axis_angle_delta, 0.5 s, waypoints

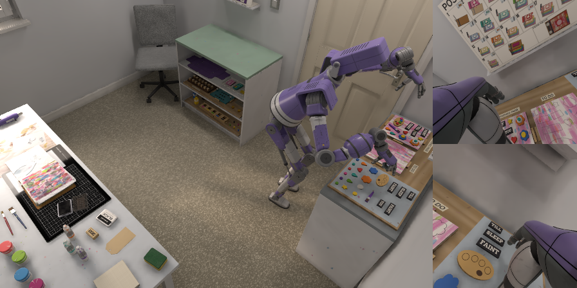R 521 -200 131, 0 0 -100, 98 -22 0, 72, tips 15 -12 123, 15 105 124, 6 44 75, -10 40 67. L 477 162 399, 0 0 -100, -100 0 0, 96, tips 15 12 123, 21 -106 124, 4 -106 125, -13 -107 122. Base. Camera 321 -1618 1440, -37 59 -72, 84 54 1

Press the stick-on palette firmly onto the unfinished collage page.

right position: 1.3 0.9 -1.1; gripper: 5.2; thumb: 0.0 1.2 0.1; index: 0.0 -1.9 0.2; middle: 0.0 0.0 0.0; ring: 0.0 0.0 0.0
left position: 0.0 0.0 0.0
base: 0.0 0.0 0.0
